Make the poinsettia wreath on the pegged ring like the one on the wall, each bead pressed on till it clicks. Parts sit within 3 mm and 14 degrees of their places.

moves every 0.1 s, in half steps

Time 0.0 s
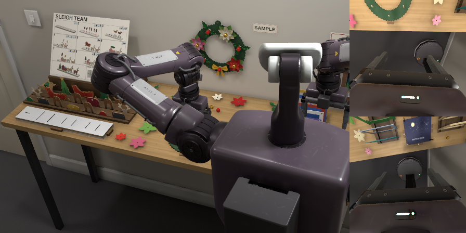C537 R585726532500600500588500453110e604620461 L483746566500600500588500453110e435653515

R500498496 L500498496
B500501500
B501504500
B502508501
B503512501
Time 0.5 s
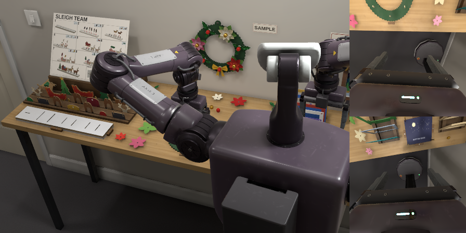C537 R583725534500600500588500453110e603620462 L482746568500600500588500453110e434653516

R498500500 B505516501
B506521501
B506524502
B507528502
B508531502
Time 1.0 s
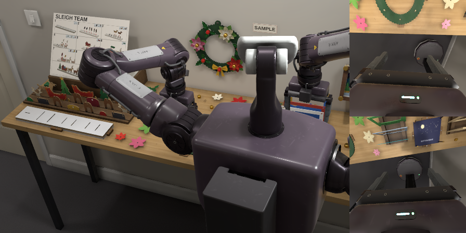C537 R573726543500600500589500454110e594620471 L471746577500600500589500454110e424653524

B509534502
B510537502
B510541503
B511544503
B512546503
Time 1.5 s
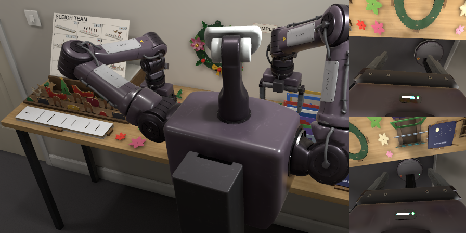C537 R555726559500600500589500454110e577620486 L453746592500600500589500454110e407653538

B513548503
B513551503
B513553503
B514554504
B515556504
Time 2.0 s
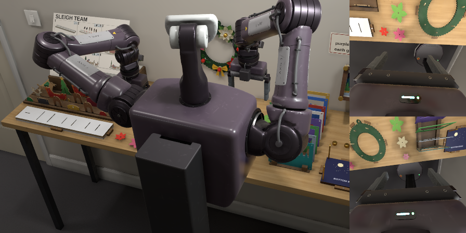C537 R531726580500600500590500456110e555620507 L428746611500600500590500456110e384653556

B515557504
B515558504
B515558504
B515559504
B515559504
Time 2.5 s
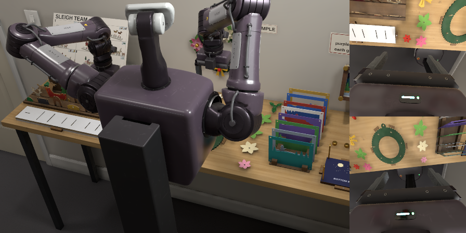C537 R504726602500600500590500457110e529620529 L401746632500600500590500457110e358653576

B516559504
B516559504
B515558504
B514557503
B514556503
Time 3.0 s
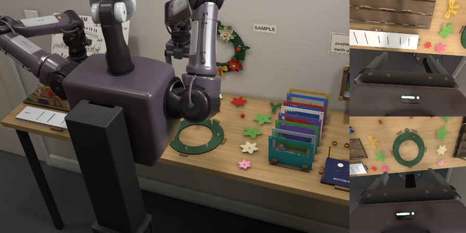C537 R477726624500600500591500458110e503620552 L374746652500600500591500458110e331653596

B514554504
B514552504
B513551503
B512548503
B512546503
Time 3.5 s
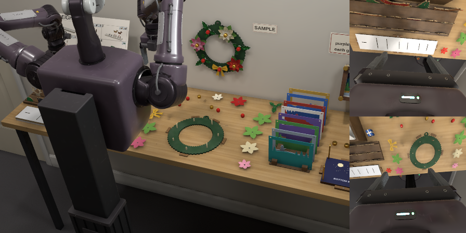C537 R453726643500600500591500459110e480620571 L349746670500600500591500460110e307653613

B511543503
B510540502
B510537502
B509534502
B508530502
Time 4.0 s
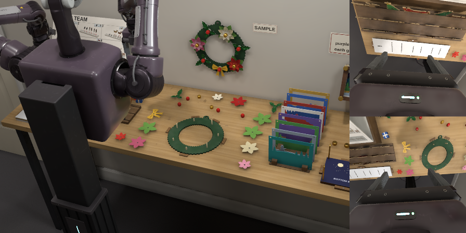C537 R435726657500600500592500460110e462620586 L331746682500600500592500460110e289653626

B507526502
B506523502
B505520502
B504516501
B503511500
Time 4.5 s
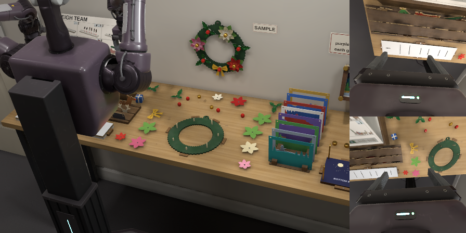C537 R425726664500600500592500461110e452620594 L321746689500600500592500461110e278653633

B502507500
B501504501
hold
hold
hold
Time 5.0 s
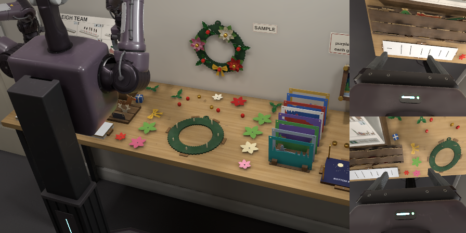C537 R424725665500600500592500461110e450620595 L320746690500600500592500461110e277653634

hold
hold
hold
R502498496500502500500
R505498494500508500500
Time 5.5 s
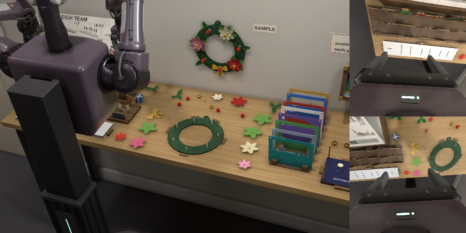C537 R424726665500600499591500460110e450620596 L320746690500600500592500461110e277653634

R505500494502512500500
R505500494502514502500
R507500495500520502500
R507500495500524500500
R507500495500528500500e502502502
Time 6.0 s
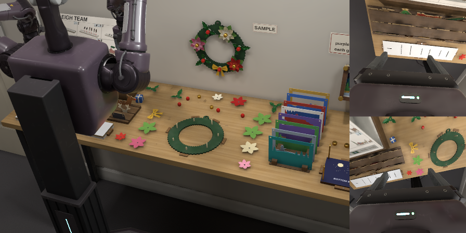C537 R426726664499600500583500444110e453620596 L320746690500600500592500461110e277653634

R509500493500532502500
R511500493502536502500
R513500491502540502500e512502501
R513500491500542502500e510502501
R513502491500546502500e514506501
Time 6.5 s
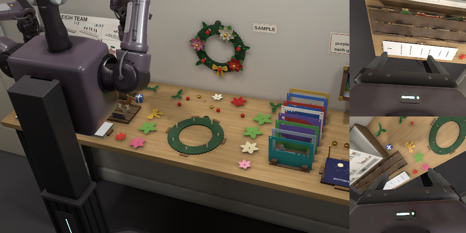C537 R428726663498600501556502417110e456620594 L320746690500600500592500461110e277653634

R513502489500550502500e518506502
R515502489500554502500e520506502
R515502489500556502500e520506500
R517504488498560502500e520508500
R517502488498562502500e522508498
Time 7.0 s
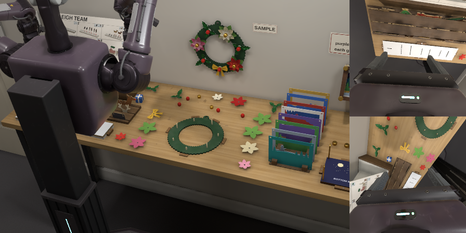C537 R432727661497600501505501400110e462622593 L320746690500600500592500461110e277653634

R517502486500566502500e524508498
R519504486500568502500e524508496
R520506484498570504500e524508498
R520506484498572504500e524510498
R520504484498574502500e526510496
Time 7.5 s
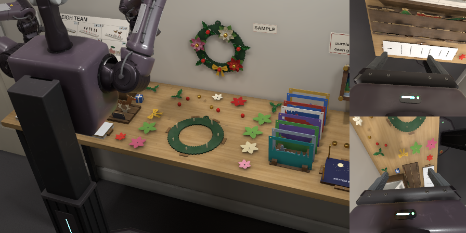C537 R437729657495600502442499419110e470624591 L320746690500600500592500461110e277653634

R520504484498574502500e526512496
R520506482498576502500e527512494
R522508480496578504500e525514494
R522506480496578504500e527514494
R522506480496580502500e527514494
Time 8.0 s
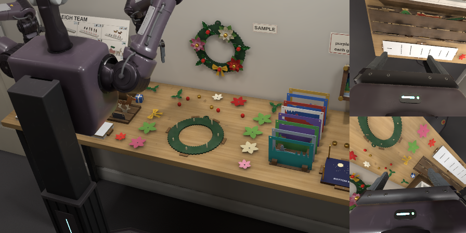C537 R443731653495600502402495479110e478627588 L320746690500600500592500461110e277653634

R520506480496580502500e525514494
R520506480496580502500e525514492
R520508478496580502500e525514492
R520508478496580502500e525516490
R522508478496580502500e525516490
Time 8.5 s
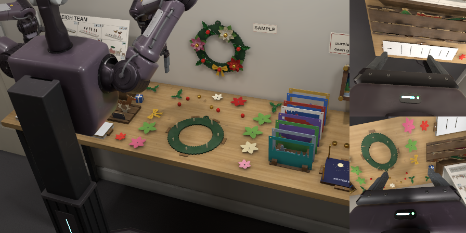C537 R448733648495600502416494553110e485631585 L320746690500600500592500461110e277653634

R520508476496578500500
R520508478496576500500
R518508478496576502500
R518506478498576502500e519516488
R520506476498574500500e515512487
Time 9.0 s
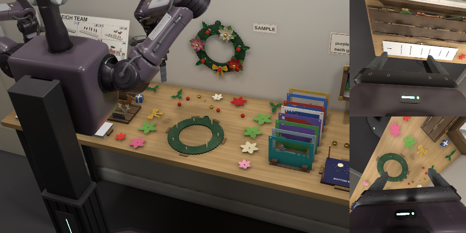C537 R454735643496600502473496596110e493635581 L320746690500600500592500461110e277653634

R518508476496572500500e517514490
R516508477496570500500
R516508477496566500500
R516506477498564500500
R516506479498564500500
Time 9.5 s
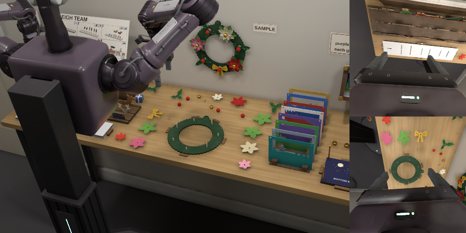C537 R458738637497600502537499593110e498640577 L320746690500600500592500461110e277653634

R514506479498560500500
R514506479498556500500
R514506479498554500500
R512506481498552500500e507508493
R512504483498548500500
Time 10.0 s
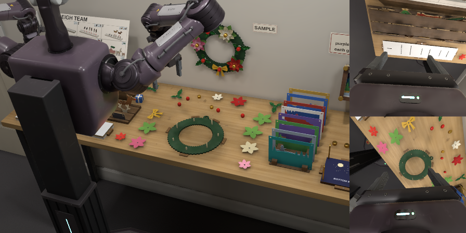C537 R461739632498600501579501562110e502644573 L320746690500600500592500461110e277653634

R509504485498544500500
R509504485498540500500
R509504485500536498500
R507504485500534498500
R507502487500530500500
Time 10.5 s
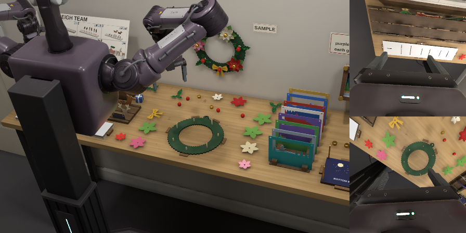C537 R464741629499600500595500530110e504647571 L320746690500600500592500461110e277653634

R507502489500526500500
R505502490500522500500
R503502492500516500500
R503500492498512500500
R503500494498510500500
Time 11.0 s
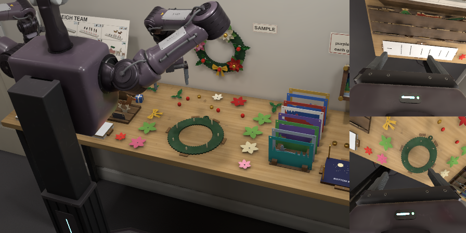C537 R465741627500600500599500513110e505649569 L320746690500600500592500461110e277653634

R502500496500506498500
hold
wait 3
R500498496
R501498494
hold
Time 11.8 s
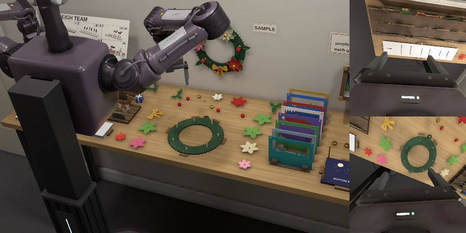C537 R465741627500600500599500511110e505649569 L320746690500600500592500461110e277653634

hold
hold
R502502498 L500502496
R502514498e500514502 L500512496e504514504
R500528498e500530500 L500526496e504528502
R500536496e500538500 L500534498e504536502
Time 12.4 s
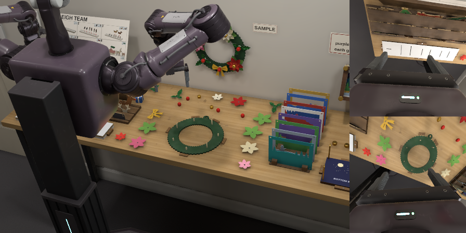C537 R465745627500600500599500511110e505652569 L320750690500600500592500461110e277656634

R500530498e500532500 L500530498e502532504
R500518498e500520502 L500518496e502520504
Re500506504 L500504496
hold
hold
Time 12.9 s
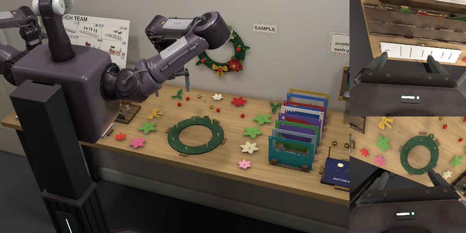C537 R465749627500600500599500511110e505657569 L320754690500600500592500461110e277661634

hold
R498502498500500502477
R490514501
R479528506
R466544515
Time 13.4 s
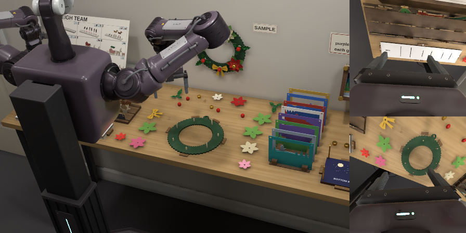C537 R463752628500600500599500511109e505657572 L320754690500600500592500461110e277661634

R454556520
R446566521e486534583
R444572523
R444574523
R442574523
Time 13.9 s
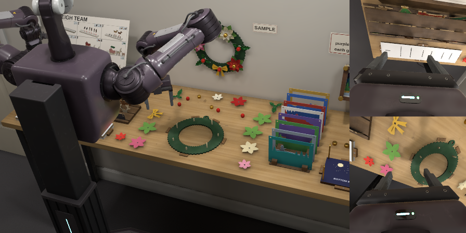C537 R448771634500600499599500511087e499665595 L320754690500600500592500461110e277661634

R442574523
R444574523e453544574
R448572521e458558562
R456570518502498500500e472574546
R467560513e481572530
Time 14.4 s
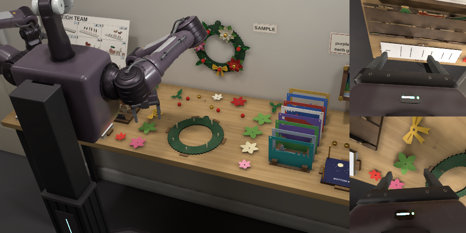C537 R433792641500600499599500512087e488681614 L320754690500600500592500461110e277661634

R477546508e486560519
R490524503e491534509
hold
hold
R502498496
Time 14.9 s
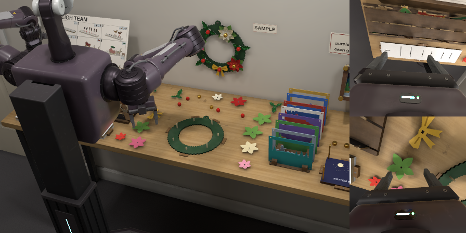C537 R430798643500600500599500512087e487689616 L320754690500600500592500461110e277661634

hold
R500498498 L500498498
R500484498
R498472498
R486478503
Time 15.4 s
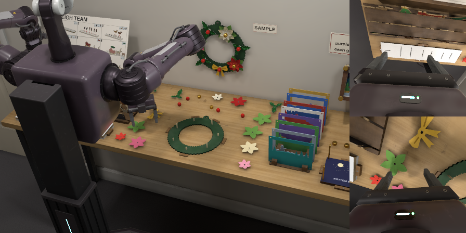C537 R430795642500600500599500512087e487687615 L320754690500600500592500461110e277661634

R473492508
R469514509
R471528509
R484520504
R496506500
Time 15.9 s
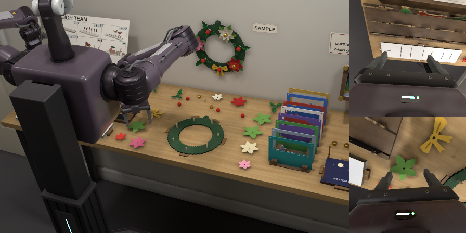C537 R423798645500600500599500512087e481691620 L320754690500600500592500461110e277661634

hold
hold
R500484498
R498472500
R492476501
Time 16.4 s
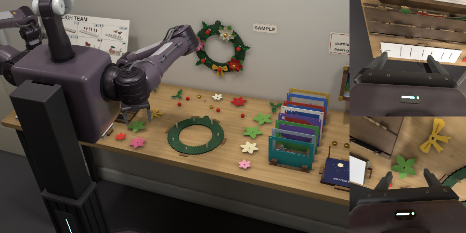C537 R422795645500600500599500512087e481689620 L320754690500600500592500461110e277661634

R484492502500502500500
R480512504e476504516
R480526504
R488520501
R498508498
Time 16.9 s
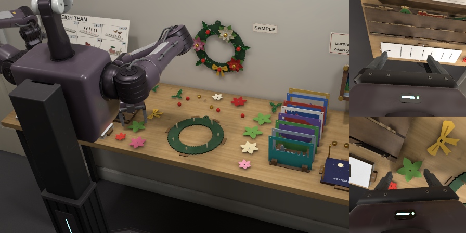C537 R418798647500600500599500511087e477691623 L320754690500600500592500461110e277660635

R502500498
hold
hold
R502508498
R504518496
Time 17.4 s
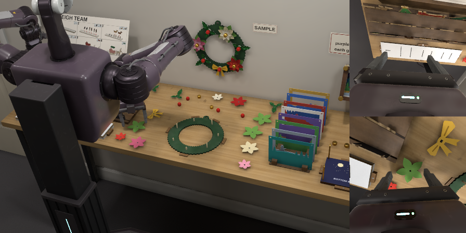C537 R418799647500600500599500511087e477691623 L320754690500600500592500461110e277660635

R502520496
R502518498500500500485
R500512496
R500506496
hold
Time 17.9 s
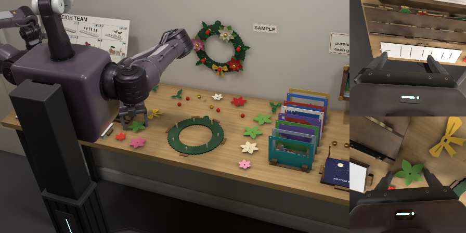C537 R418803646500600500599500511087e476694623 L320754690500600500592500461110e277660635

hold
hold
hold
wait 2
R500470498
R504444498
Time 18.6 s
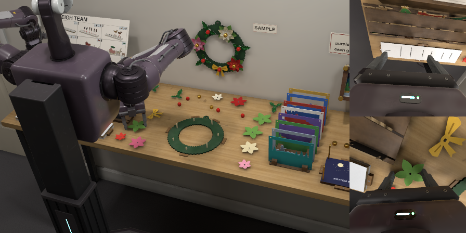C537 R418801647500600500599500511074e477693623 L320754690500600500592500461110e277661635

R517442494500494500500
R535456489500488500500e532464479
R556476485500482500500e539468472
R572492483500478500500e546478464
R582498482500474500500e554482455
